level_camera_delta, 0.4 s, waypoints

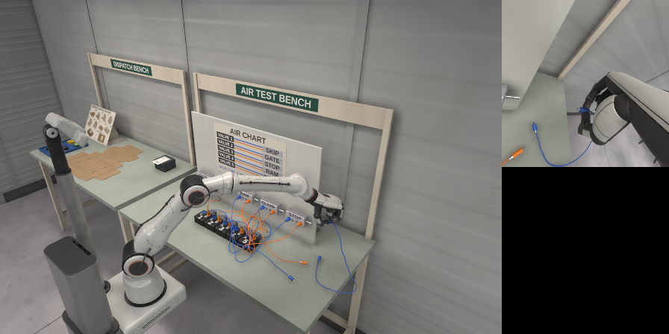R 333 954 1257, 17 98 -5, 94 -14 31, 0, tips 22 52 154, 27 80 156, 9 64 89, -15 60 80, -31 59 72. Base. Camera 2063, -1 46 89, 100 2 0

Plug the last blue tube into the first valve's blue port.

R493401490475489488500t505520490i503481488m500500500r500500500l501500500 B500500500
